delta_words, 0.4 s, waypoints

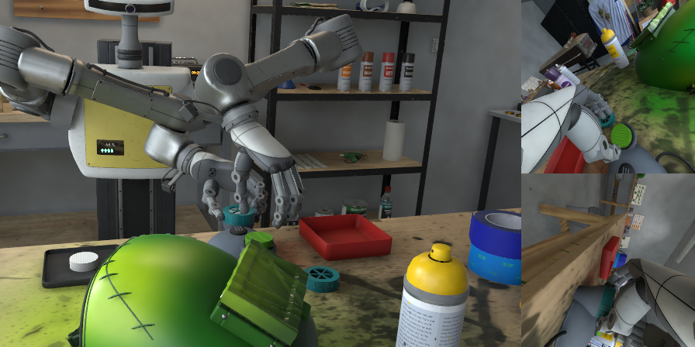R -24 369 983, 29 42 -86, 95 0 32, 54, tips 13 15 134, 25 85 135, 7 85 135, -11 79 131. L 17 318 862, 0 100 0, -81 0 59, 59, tips 12 -13 134, 25 -89 136, 7 -89 136, -11 -89 132. Camera 433, 1 28 96, 100 -5 0

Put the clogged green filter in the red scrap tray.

R right 0 tipaway 0 close 15t500523496i499487498m500491498r500500500 L left 1 down 20 tipaway 0 open 1t500500500i500499500m500501500r500500500
